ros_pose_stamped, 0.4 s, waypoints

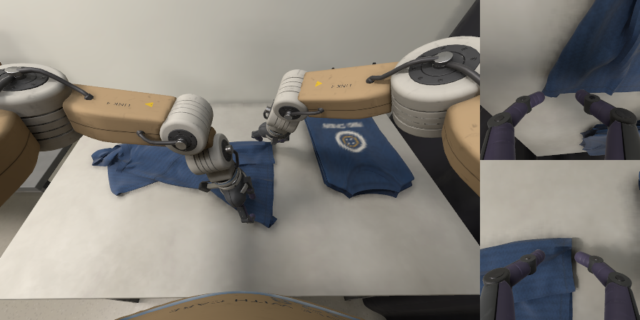R 578 -99 67, 51 1 -86, -8 -100 -5, 40, tips 0 -28 146, 0 28 147. L 333 -31 68, 2 -37 -93, 100 -5 4, 41, tips 0 29 146, 0 -28 146. Base. Head 0 52. Camera 98 0 566, 62 0 -79, 0 -100 0
right_pose: {position: {x: 0.5776, y: -0.0989, z: 0.0674}, orientation: {x: -0.964, y: 0.044, z: -0.263, w: 0.015}}
right_gripper: {position: 0.0395}
right_thumb: {thumb_x: 0.0000, thumb_y: -0.0284, thumb_z: 0.1461}
right_index: {index_x: 0.0000, index_y: 0.0278, index_z: 0.1466}
left_pose: {position: {x: 0.3331, y: -0.0313, z: 0.0685}, orientation: {x: 0.715, y: 0.673, z: -0.121, w: 0.143}}
left_gripper: {position: 0.0409}
left_thumb: {thumb_x: 0.0000, thumb_y: 0.0290, thumb_z: 0.1464}
left_index: {index_x: 0.0000, index_y: -0.0285, index_z: 0.1464}
base: {forward: 0.0000, left: 0.0000, turn_left: 0.000}
head: {pan: 0.000, tilt: 0.902}

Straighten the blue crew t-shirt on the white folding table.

right_pose: {position: {x: 0.5818, y: -0.0957, z: 0.0575}, orientation: {x: -0.961, y: -0.001, z: -0.277, w: 0.000}}
right_thumb: {thumb_x: 0.0000, thumb_y: -0.0286, thumb_z: 0.1461}
right_index: {index_x: 0.0000, index_y: 0.0281, index_z: 0.1467}
left_pose: {position: {x: 0.3204, y: -0.0534, z: 0.0571}, orientation: {x: 0.693, y: 0.695, z: -0.136, w: 0.134}}
left_thumb: {thumb_x: 0.0000, thumb_y: 0.0293, thumb_z: 0.1464}
left_index: {index_x: 0.0000, index_y: -0.0288, index_z: 0.1465}
base: {forward: 0.0000, left: -0.0001, turn_left: 0.000}
head: {pan: 0.000, tilt: 0.900}
